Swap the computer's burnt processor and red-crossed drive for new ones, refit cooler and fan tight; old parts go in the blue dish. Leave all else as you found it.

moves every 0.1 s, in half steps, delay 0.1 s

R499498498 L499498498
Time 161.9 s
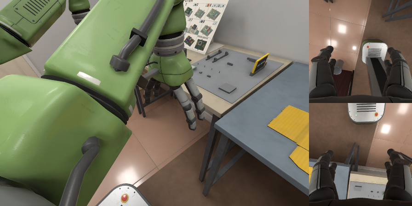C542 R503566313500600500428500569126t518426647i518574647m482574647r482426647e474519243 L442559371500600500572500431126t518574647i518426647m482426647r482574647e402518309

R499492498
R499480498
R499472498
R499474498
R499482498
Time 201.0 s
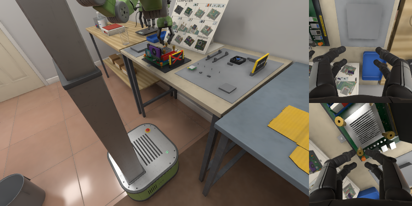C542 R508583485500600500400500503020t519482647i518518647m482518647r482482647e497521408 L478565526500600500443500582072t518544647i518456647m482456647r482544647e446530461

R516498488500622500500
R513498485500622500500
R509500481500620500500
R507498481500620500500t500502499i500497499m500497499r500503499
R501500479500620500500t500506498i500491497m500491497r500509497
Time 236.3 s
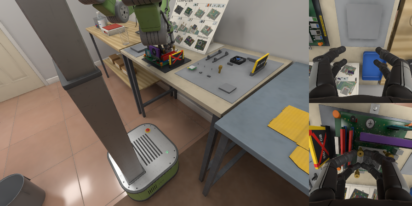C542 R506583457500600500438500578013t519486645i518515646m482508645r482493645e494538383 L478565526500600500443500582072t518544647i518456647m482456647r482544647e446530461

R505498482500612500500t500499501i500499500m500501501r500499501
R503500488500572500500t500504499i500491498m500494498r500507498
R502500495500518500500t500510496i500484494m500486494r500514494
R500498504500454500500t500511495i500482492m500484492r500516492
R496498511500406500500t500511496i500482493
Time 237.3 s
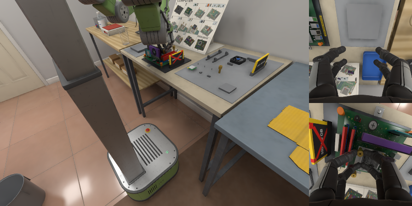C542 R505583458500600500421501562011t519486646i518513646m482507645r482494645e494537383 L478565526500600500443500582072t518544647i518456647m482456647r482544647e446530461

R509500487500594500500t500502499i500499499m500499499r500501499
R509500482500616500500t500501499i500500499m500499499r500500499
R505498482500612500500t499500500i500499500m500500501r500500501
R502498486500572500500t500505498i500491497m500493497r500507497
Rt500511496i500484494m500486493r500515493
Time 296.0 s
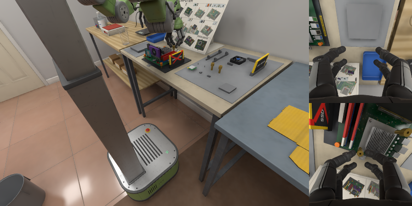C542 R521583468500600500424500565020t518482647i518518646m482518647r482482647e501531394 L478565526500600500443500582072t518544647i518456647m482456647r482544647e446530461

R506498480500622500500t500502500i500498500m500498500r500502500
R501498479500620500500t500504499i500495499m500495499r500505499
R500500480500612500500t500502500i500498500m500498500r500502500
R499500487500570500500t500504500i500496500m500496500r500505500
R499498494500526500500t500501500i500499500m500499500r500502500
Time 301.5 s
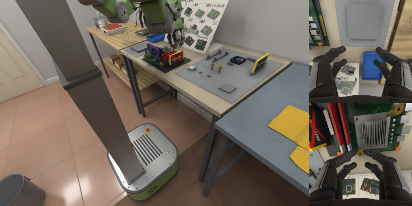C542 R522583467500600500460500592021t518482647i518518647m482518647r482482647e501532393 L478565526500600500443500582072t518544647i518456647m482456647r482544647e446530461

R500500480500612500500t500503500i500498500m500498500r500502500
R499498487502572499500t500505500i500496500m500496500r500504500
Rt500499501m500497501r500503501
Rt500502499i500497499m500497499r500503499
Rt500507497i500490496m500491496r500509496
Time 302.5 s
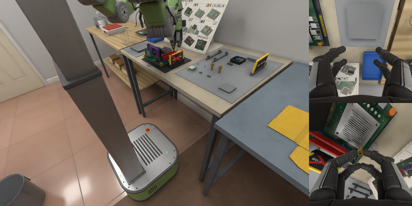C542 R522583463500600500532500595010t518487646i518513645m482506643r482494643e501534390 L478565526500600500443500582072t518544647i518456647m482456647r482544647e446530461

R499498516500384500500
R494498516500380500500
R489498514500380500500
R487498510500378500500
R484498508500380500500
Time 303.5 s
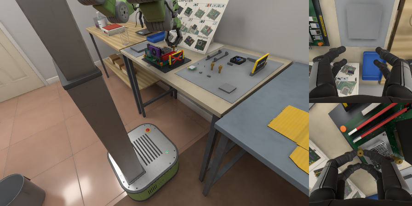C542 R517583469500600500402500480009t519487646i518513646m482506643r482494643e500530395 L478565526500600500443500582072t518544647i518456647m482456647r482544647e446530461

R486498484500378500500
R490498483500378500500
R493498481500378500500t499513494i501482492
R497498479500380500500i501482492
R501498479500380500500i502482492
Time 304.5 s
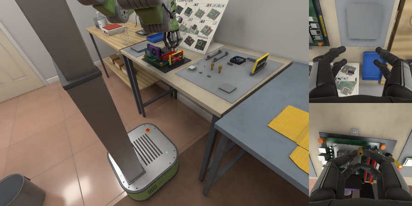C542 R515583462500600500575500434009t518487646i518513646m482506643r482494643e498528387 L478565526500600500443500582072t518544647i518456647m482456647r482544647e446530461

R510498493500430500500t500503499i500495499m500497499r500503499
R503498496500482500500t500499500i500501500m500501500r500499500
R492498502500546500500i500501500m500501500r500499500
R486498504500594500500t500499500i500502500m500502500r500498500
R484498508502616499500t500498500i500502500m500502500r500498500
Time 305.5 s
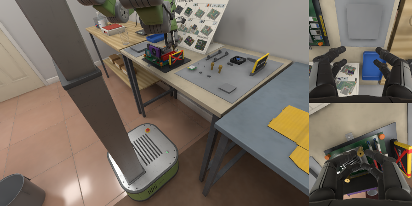C542 R514583464500600500515500401019t518483647i518517646m482511644r482489644e498530389 L478565526500600500443500582072t518544647i518456647m482456647r482544647e446531461

R507498514502622499500i500501500m500505502r500495502
R510498513500622500500
R513498509500620500500m500502501
R514498507500620500500
R517498503500620500500r500499500
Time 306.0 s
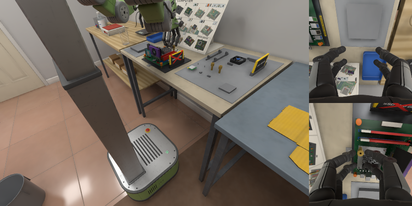C542 R516583469500600500418500442021t518482647i518518646m482517646r482482646e499530394 L478565526500600500443500582072t518544647i518456647m482456647r482544647e446531461

R518498500502620499500m500501500
R518500496502622499500
R516498492500622500500
R514498487500620500500
R513498485500620500500
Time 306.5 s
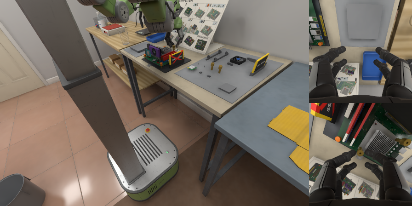C542 R520583469500600500412500547021t518482647i518518646m482518646r482482646e501531395 L478565526500600500443500582072t518544647i518456647m482456647r482544647e446531461

R509500482500620500500
R507498481500622500500t500502500i500498500m500498500r500502500
R501500478500622500500t500503499i500496499m500496499r500503499
R500498480500612500500t500507498i500491497m500491497r500509497
R498498486500570500500t500504500i500497500m500497500r500503500
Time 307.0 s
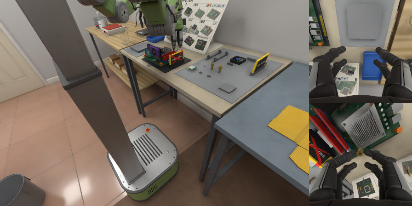C542 R523583465500600500503500600017t518483646i518517646m482517646r482483646e501534392 L478565526500600500443500582072t518544647i518456647m482456647r482544647e446531461

R499498494t500498501i500503501m500498501r500502501
Rm500499502r500501502
Rt500503499i500496499m500497499r500503499
Rt500510496i500487495m500490495r500510495
Rt500515494i500480492m500483492r500516492
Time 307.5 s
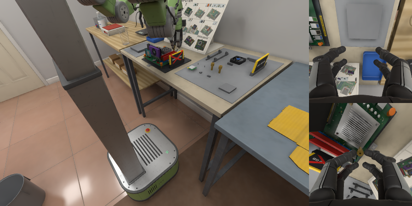C542 R522583463500600500534500594015t518484646i518516646m482512646r482488646e501534390 L478565526500600500443500582072t518544647i518456647m482456647r482544647e446531461

R499498498500492500500
R500498504500454500500
R501498513500412500500i500482492m500490495
R499498516500390500500
R496498515500386500500
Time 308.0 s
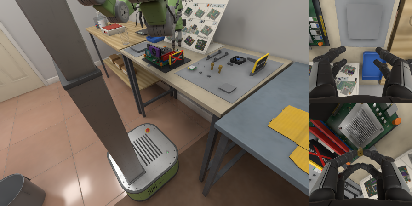C542 R523583465500600500502500600010t518487646i518513645m482505643r482494643e501533392 L478565526500600500443500582072t518544647i518456647m482456647r482544647e446531461

R491498513503386501500
R488498512503386501500
R486498509500386500500
R485498505500386500500
R483496501500386500500
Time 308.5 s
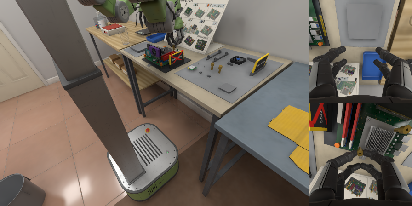C542 R521583469500600500414500552009t518487646i518512645m482505643r482494643e501531395 L478565526500600500443500582072t518544647i518456647m482456647r482544647e446531461

R482494500500386500500
R482494495500386500500
R483492492503386501500
R485494487503386501500
R486498484500386500500
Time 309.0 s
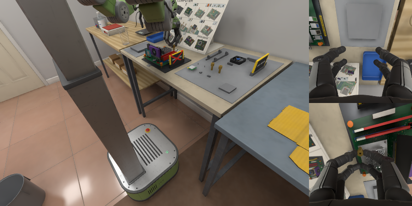C542 R516582469500600500412500452010t518487646i518513645m482505643r482494643e499530394 L478565526500600500443500582072t518544647i518456647m482456647r482544647e446530461

R490500483499386498500
R494500483500394500500
R497498488500432500500
R499496494500474500500
R498496496
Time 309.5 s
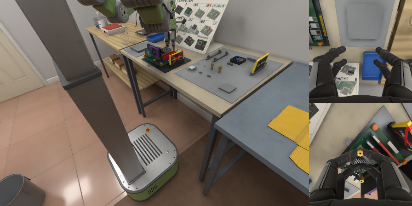C542 R514582466500600500484500401010t518487646i518513645m482505643r482494643e498530391 L478565526500600500443500582072t518544647i518456647m482456647r482544647e446531461

hold
hold
R501486497
R501474497
R499460498
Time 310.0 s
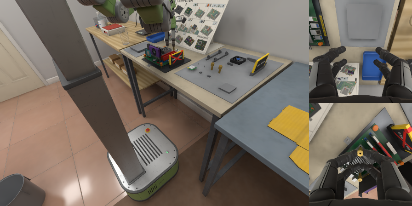C542 R514580466500600500486500401010t518487646i518513645m482505643r482494643e498529391 L478565526500600500443500582072t518544647i518456647m482456647r482544647e446531461

R500452496
R505450491
R513454485500502500500
R526468475500516500500
R535484461498534501500
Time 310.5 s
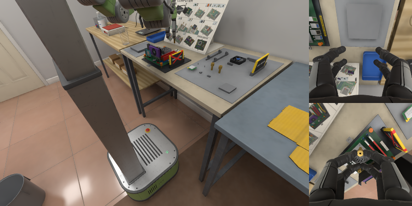C542 R516568464500600501484501401010t518487646i518513645m482505643r482494643e499526391 L478565526500600500443500582072t518544647i518456647m482456647r482544647e446531461

R544494453498556501500
R547498449498572501500
R549500448499578498500
R549502448499580498500e511506471
R549502448498580501500e510502473
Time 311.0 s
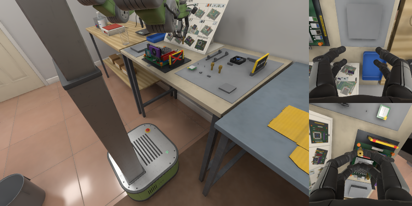C542 R528567452500600501433501426010t518487646i518513645m482505643r482494643e501528383 L478565526500600500443500582072t518544647i518456647m482456647r482544647e446531461

R549500448498580501500e510498475
R549500448500580500500e509498476
R549500448499580498500
R549502448497580499500
R549502448498580501500
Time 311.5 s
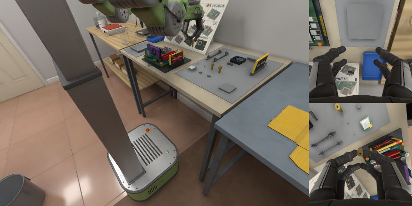C542 R541568439500600500400500491010t518487646i518513645m482505643r482494643e503529376 L478565526500600500443500582072t518544647i518456647m482456647r482544647e446530461

R549500448500580500500
R548502451499574498500
R544514453499552498500
R539524460500526500500
R528540469
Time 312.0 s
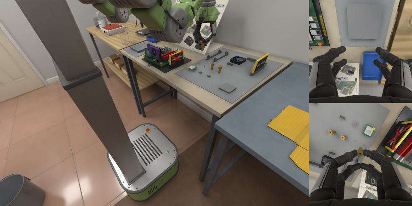C542 R553570426500600501413500549010t518487646i518513645m482505643r482494643e506532371 L478565526500600500443500582072t518544647i518456647m482456647r482544647e446530461

R516552482
R506550490
R500540496
R499522498
hold
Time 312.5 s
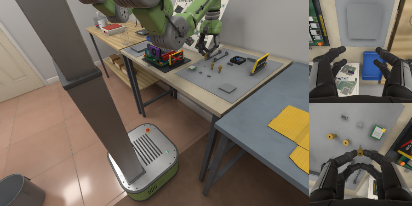C542 R557582423499600500414499551010t518487646i518513645m482505643r482494643e506537368 L478565526500600500443500582072t518544647i518456647m482456647r482544647e446530461

hold
hold
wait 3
R499508498
R499518498
R499522498
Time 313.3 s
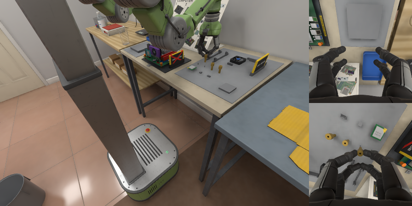C542 R557583423500600500414500551010t518487646i518513645m482505643r482494643e505538368 L478565526500600500443500582072t518544647i518456647m482456647r482544647e446530461

R502518499
R499510498
hold
hold
hold
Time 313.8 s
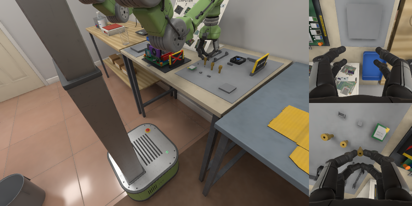C542 R557587423500600500414500551010t518487646i518513645m482505643r482494643e505538368 L478565526500600500443500582072t518544647i518456647m482456647r482544647e446530461

R501502497
R501506497
R499508498
R498510496
R499510498
R499510498
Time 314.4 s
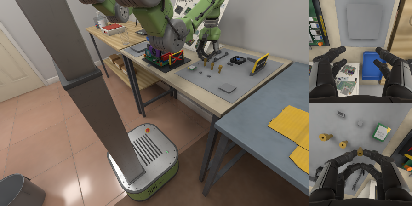C542 R557589423500600500414500551010t518487646i518513645m482505643r482494643e505539367 L478565526500600500443500582072t518544647i518456647m482456647r482544647e446530461

R499508498
hold
hold
hold
Rt500507498i500491497m500495498r500505498
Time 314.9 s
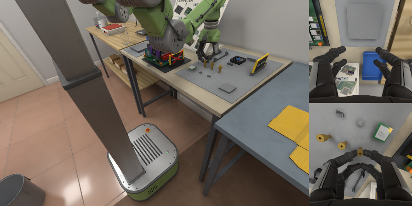C542 R557590423500600500414500551010t518487646i518513645m482505643r482494643e505539367 L478565526500600500443500582072t518544647i518456647m482456647r482544647e446530461

Rt500499500i500499500m500499500r500501500
Ri500501500m500501500r500499500
R499496498t500499500i500501500m500501500r500499500
R499478498t500499500i500502500m500502500r500498500
R499456498t500498500i500502500m500502500r500498500
R499438498
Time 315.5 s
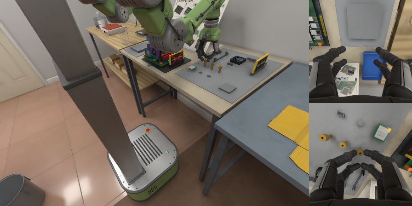C542 R557587423500600500414500551015t518485646i518515646m482508644r482491644e505539367 L478565526500600500443500582072t518544647i518456647m482456647r482544647e446530461

R496432500m500506501r500495501
R490440507t500499500i500502500m500508502r500494502
R480456514498500501500t500499500m500507502r500493502
R465472525498508501500t500499500m500505502r500495502
R451486536498516501500t500499500m500503501e492490515
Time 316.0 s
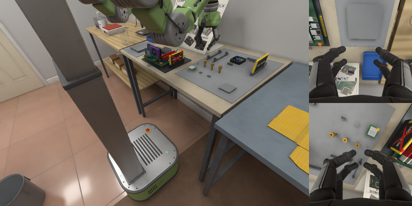C542 R554573425500600500414500551019t518482646i518518646m482516646r482484645e506535370 L478565526500600500443500582072t518544647i518456647m482456647r482544647e446530461

R433494549500528500500i500501501r500498501e485490516
R418498561500536500500e483496521
R412498566500540500500m500501500e485502529
R411498569501542502500e485502534
R409498569503544501500
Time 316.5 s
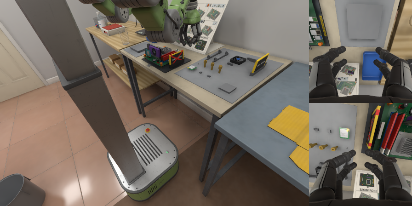C542 R534572441501600499433501574021t518482646i518519647m482518646r482482647e502534374 L478565526500600500443500582072t518544647i518456647m482456647r482544647e446530461

R409498569503544501500
R409496569503542501500
R411496569501542502500
R415496564503540501500
R422496559503538501500
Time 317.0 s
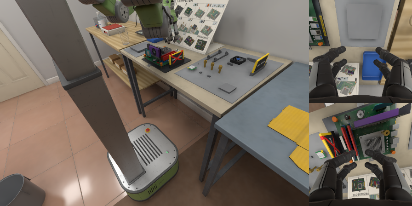C542 R510572460501600499466501594021t518482646i518519647m482518646r482482647e497533386 L478565526500600500443500582072t518544647i518456647m482456647r482544647e446530461

R434500549503528501500
R451504536503518501500
R472514520
R486524509
R494534501
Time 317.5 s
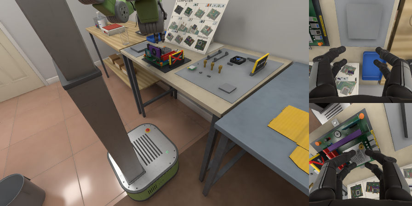C542 R497574470501600499484501599021t518482646i518519647m482518646r482482647e492531395 L478565526500600500443500582072t518544647i518456647m482456647r482544647e446530461

R497540499
R499536498
R501528497
R500516496
hold
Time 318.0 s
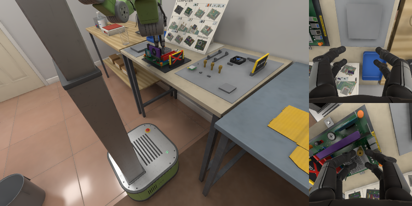C542 R497583470500600500484500599021t518482646i518519647m482518646r482482647e492533394 L478565526500600500443500582072t518544647i518456647m482456647r482544647e446530461

R498500496
hold
Rt500502500i500496500m500498500r500503500
R501498497t500504500i500494500m500496500r500505500
Rt500504500i500494499m500496500r500505500
Rt500504500m500495500r500504500
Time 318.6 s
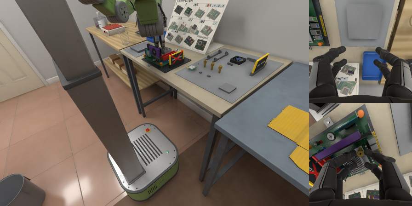C542 R496584470500600500484500599016t518484646i518516647m482517646r482484647e492533394 L478565526500600500443500582072t518544647i518456647m482456647r482544647e446530461

Rt500501499i500495498m500497499r500503499
Rt500506497i500488495m500491496r500510496
R499498498500492500500t500511495i500481492m500485493r500516492
R498498505500450500500t500512495i500480491m500485493r500515492
R494498511500406500500t500512495i500479491
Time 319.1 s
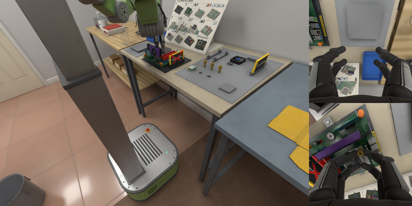C542 R496584470500600500482500598010t518487645i518513646m482507643r482495643e492533394 L478565526500600500443500582072t518544647i518456647m482456647r482544647e446530461

R490498511500384500500i500480491r500511495
R489496510500388500500t500509497i500485494m500492497r500508497
R491498504500428500500t500503499i500495498m500497499r500503499
R497498499500482500500t500499500i500501500m500501500r500499500
R506498493500546500500t500499500i500501500m500501500
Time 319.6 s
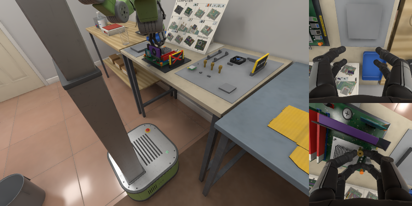C542 R494584473500600500414501552010t518487646i518513646m482507643r482495643e491531397 L478565526500600500443500582072t518544647i518456647m482456647r482544647e446530461

R511498486500594500500t500501499i500499499m500499499r500501499
R509498482500616500500t500500499i500499499m500500499r500500499
R507498481500614500500t500499501i500499500m500506503r500494503
R505498487502572499500t500504499i500492497m500499501r500501501
R502500495502518499500t500510497i500484494m500490497r500509497
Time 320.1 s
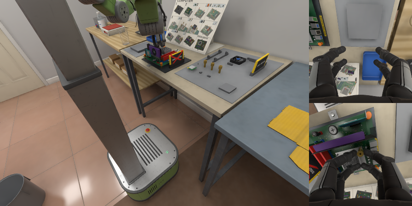C542 R496583471500600499473501596014t518485646i518515646m482509644r482492644e492532395 L478565526500600500443500582072t518544647i518456647m482456647r482544647e446530461

R497500504500454500500t500513495i500480491m500483493r500516493
R494498511500406500500t500509496i500483493m500490495r500510495
R491498513500384500500t500507497i500486494m500494497r500507497
R487498510500386500500t500505498i500490496m500495498r500505498
R491498504500428500500t500502499i500497499m500498499r500502499
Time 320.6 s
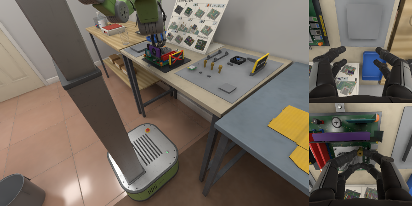C542 R495584473500600500434500575010t518487646i518513646m482506644r482495644e492531396 L478565526500600500443500582072t518544647i518456647m482456647r482544647e446530461

R497498499500482500500t500501500i500501500m500499500r500499500
R506498493500546500500t500499500i500502500m500501500r500499500
R511498486500594500500t500501500i500501500m500500499
R511500481500616500500t500500499m500501500
R507500481500612500500t500501500i500499500m500503502r500497502
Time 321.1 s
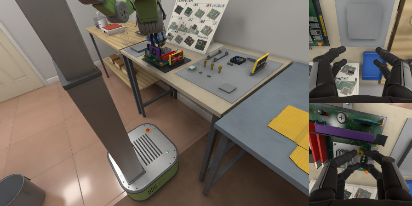C542 R495583472500600499436500577014t518485646i518515646m482508644r482493644e492531396 L478565526500600500443500582072t518544647i518456647m482456647r482544647e446530461

R503498488502572499500t500505498i500491497m500496499r500504499
R500498496502518499500t500510496i500484493m500488495r500511495
R498498505500454500500t500512495i500481491m500484492r500516492
R494498511500406500500
R490498511500384500500t500512495i500482492
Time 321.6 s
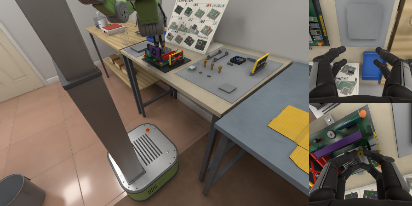C542 R496584471500600500470500595010t519487645i518513646m482506644r482494644e492532394 L478565526500600500443500582072t518544647i518456647m482456647r482544647e446530461

R487496510500386500500t500509497i500486495m500490496r500510496
R492496506500428500500t500503499i500495499m500496499r500504499
R497498499500482500500t500499500i500501500m500501500r500499500
R505498491500546500500
R511498486500594500500t500501499i500499499m500499499r500501499
